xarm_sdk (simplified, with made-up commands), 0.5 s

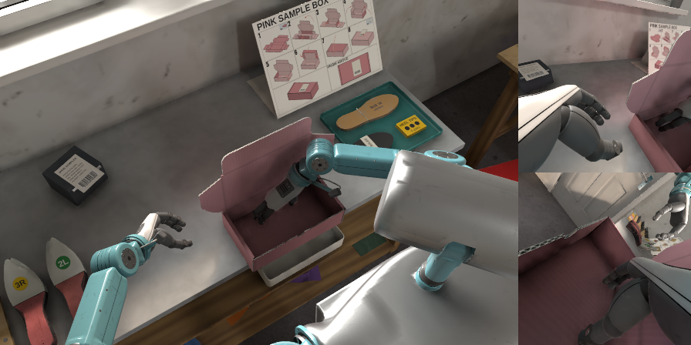R 501 -25 811, 18 0 -98, -1 100 0, 84, tips 15 -3 124, 21 97 126, 4 96 125. L 503 232 931, -19 -69 -70, -98 10 17, 40, tips 15 -19 124, 21 -75 125, 4 -75 125. Base. Camera -29 344 1931, 49 -29 -82, -51 -86 0
right.set_servo_cartesian([500.7, -24.7, 810.9, 179.9, 10.6, -179.2])
right.set_gripper_position(748)
right.move_thumb(15.3, -3.0, 124.3)
right.move_index(20.9, 96.8, 125.6)
right.move_middle(4.0, 96.2, 124.9)
left.set_servo_cartesian([502.7, 232.0, 931.0, 166.3, -43.8, -86.1])
left.set_gripper_position(355)
left.move_thumb(15.1, -19.5, 124.3)
left.move_index(21.4, -74.5, 124.8)
left.move_middle(3.9, -74.6, 124.9)
base.move(0.0, 0.0, 0.0)

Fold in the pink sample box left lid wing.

right.set_servo_cartesian([507.0, -19.5, 812.8, 180.9, 17.2, -176.4])
right.set_gripper_position(751)
right.move_thumb(15.2, -2.5, 124.5)
right.move_index(20.9, 96.9, 125.6)
right.move_middle(3.9, 96.3, 125.0)
left.set_servo_cartesian([486.4, 238.7, 932.3, 173.6, -40.1, -97.5])
left.set_gripper_position(356)
left.move_thumb(15.3, -20.0, 124.4)
left.move_index(21.5, -74.0, 124.9)
left.move_middle(4.0, -74.8, 124.9)
base.move(0.0, -0.1, 0.0)
